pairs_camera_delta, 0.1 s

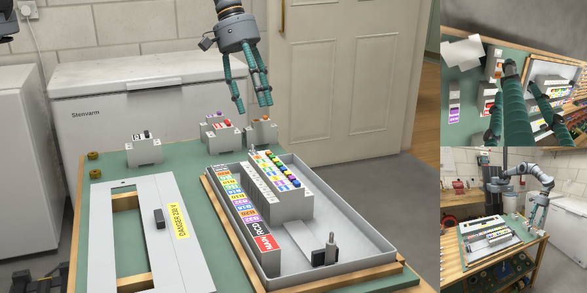R 86 -100 978, 28 96 2, 90 -26 -36, 66. Base. Camera 428, -5 -92 -40

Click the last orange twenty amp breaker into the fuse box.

position x=-1 y=-6 z=+17 rotation rx=+0.1 ry=-0.1 rz=-0.2 | base forward=+0 left=+0 turn_left=+0.0
